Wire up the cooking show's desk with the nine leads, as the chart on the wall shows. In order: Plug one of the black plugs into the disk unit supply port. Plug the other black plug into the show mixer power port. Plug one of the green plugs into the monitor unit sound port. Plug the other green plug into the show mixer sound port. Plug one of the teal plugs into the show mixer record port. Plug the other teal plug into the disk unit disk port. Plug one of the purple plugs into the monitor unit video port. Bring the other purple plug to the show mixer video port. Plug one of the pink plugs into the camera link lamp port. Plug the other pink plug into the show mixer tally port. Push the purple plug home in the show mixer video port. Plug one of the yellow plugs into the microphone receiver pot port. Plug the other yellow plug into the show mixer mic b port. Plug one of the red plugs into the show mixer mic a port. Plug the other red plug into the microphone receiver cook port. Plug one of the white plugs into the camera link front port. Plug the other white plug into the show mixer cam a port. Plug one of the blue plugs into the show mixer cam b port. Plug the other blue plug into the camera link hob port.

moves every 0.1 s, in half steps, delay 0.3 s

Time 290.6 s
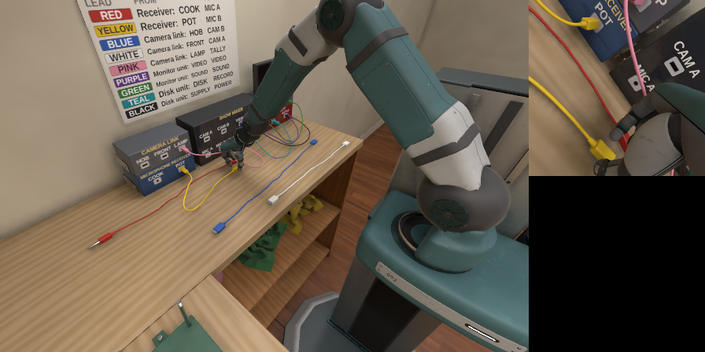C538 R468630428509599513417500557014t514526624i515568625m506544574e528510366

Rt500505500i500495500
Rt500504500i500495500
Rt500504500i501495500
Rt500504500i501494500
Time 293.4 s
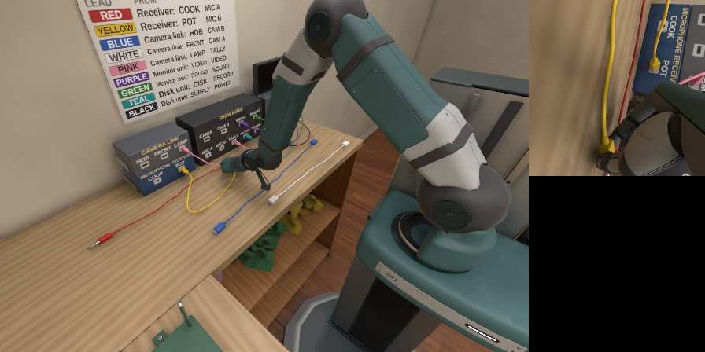C538 R468631427498564577400500497002t515533625i516558626m506544571e523514366

R499436509509484475500m500500497
R499460513511480468500m500500497
R500486515510478466500
R500500515510476466500i502487496m500500497
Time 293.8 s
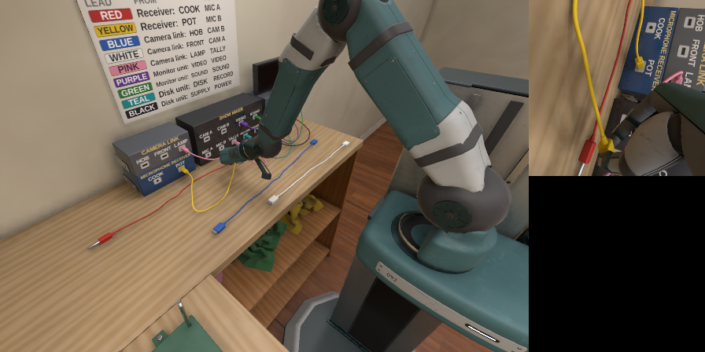C538 R468620428499562578401507492002t515534625i516557626m506544567e528507362

R500500515510476466500
R501500514510474466500
R501502514508474467500t502515496i503486495m500501499
R501502514508472467500
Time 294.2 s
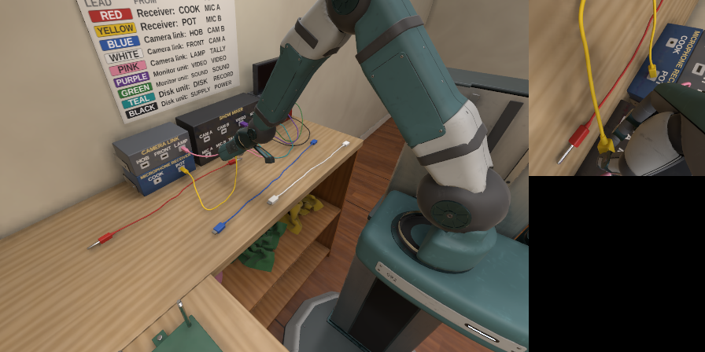C538 R468617431500556583408533478002t515534625i516557626m506544564e530504360

R501500514509472468500
R502500516507472469500
R502504516505470470500
R500524517504470471500
